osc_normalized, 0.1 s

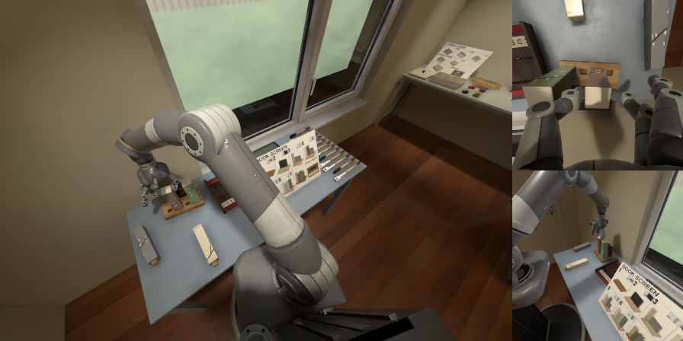R 530 435 198, -4 1 -100, -20 98 2, 39, tips 0 -32 175, 30 95 177, 0 30 178, -30 95 176. Base. Camera 14 138 873, 61 -16 -78, -25 -97 0

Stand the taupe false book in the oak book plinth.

[0.000, 0.000, 0.000, 0.000, 0.000, 0.000, 0.66, 0.000, -0.038, 0.006, 0.000, 0.000, 0.000, 0.000, 0.063, 0.012, 0.000, 0.000, 0.000, 0.000, 0.000, 0.000]
